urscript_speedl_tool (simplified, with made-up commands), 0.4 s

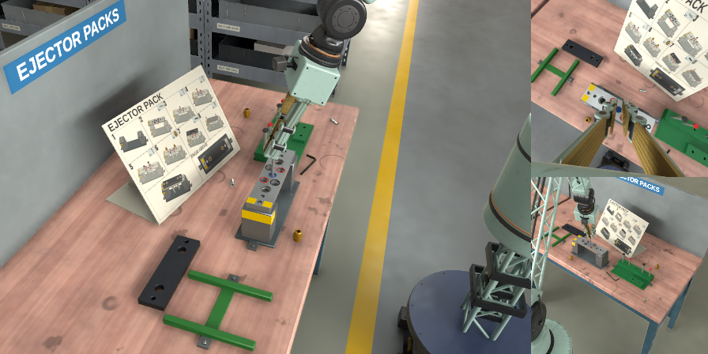R 56 625 890, -32 95 -3, -8 0 100, 12. Camera 821, 4 63 78, 100 -6 0

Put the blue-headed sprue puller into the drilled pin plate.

speedl(in_tool([-0.031, 0.000, 0.095, 0.00, 0.00, 0.00]), a=5)
rq_move(255)
